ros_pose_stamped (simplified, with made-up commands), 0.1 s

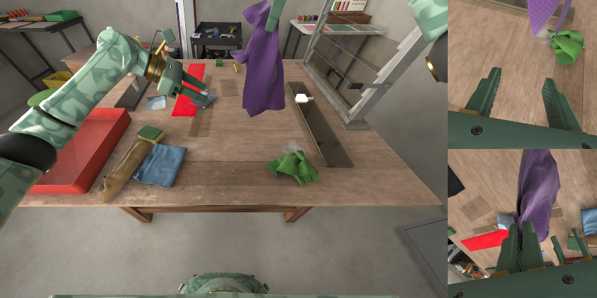R 592 -100 422, 37 6 -93, -90 29 -34, 3. L 615 67 252, 16 -81 -56, -99 -13 -11, 50. Base. Head 0 50. Camera 182 0 497, 64 0 -77, 0 -100 0
right_pose: {position: {x: 0.5920, y: -0.1001, z: 0.4224}, orientation: {x: -0.592, y: 0.784, z: -0.087, w: 0.169}}
right_gripper: {position: 0.0034}
left_pose: {position: {x: 0.6147, y: 0.0668, z: 0.2519}, orientation: {x: 0.646, y: -0.602, z: 0.381, w: 0.272}}
left_gripper: {position: 0.0497}
base: {forward: 0.0000, left: 0.0000, turn_left: 0.000}
head: {pan: 0.002, tilt: 0.873}

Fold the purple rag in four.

right_pose: {position: {x: 0.5922, y: -0.1001, z: 0.4224}, orientation: {x: -0.591, y: 0.784, z: -0.087, w: 0.169}}
right_gripper: {position: 0.0057}
left_pose: {position: {x: 0.6149, y: 0.0669, z: 0.2519}, orientation: {x: 0.646, y: -0.602, z: 0.381, w: 0.272}}
base: {forward: 0.0000, left: -0.0001, turn_left: 0.000}
